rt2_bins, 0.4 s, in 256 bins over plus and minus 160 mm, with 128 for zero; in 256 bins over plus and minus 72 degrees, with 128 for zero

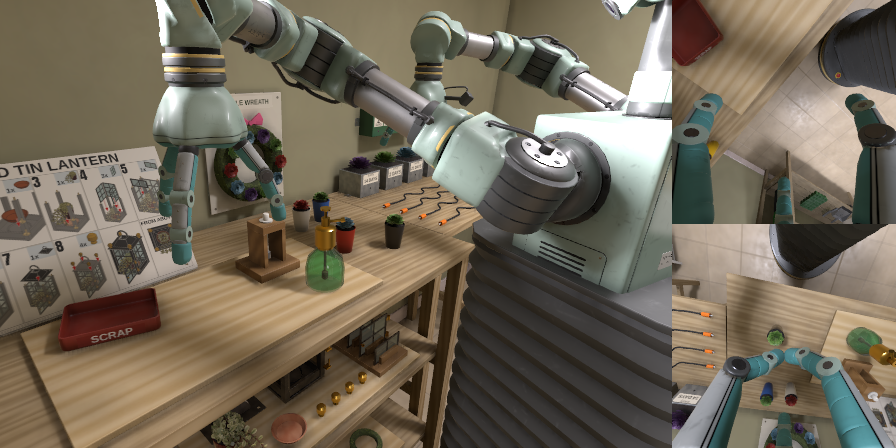R 448 59 276, 0 0 -100, 0 100 0, 60, tips 0 -8 147, 8 4 147, -83 49 139. L 165 588 279, 0 0 -100, 0 -100 0, 142, tips 0 82 147, 71 -41 147, -71 -41 147. Base. Camera -286 659 450, 82 -43 -37, -45 -89 2

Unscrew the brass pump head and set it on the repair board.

0 127 128 128 128 128 128 148 128 128 128 128 128 128 128 128 128 127 128 128 128 128 128 0 128 128 128 128 128 128 128 128 128 103 148 106
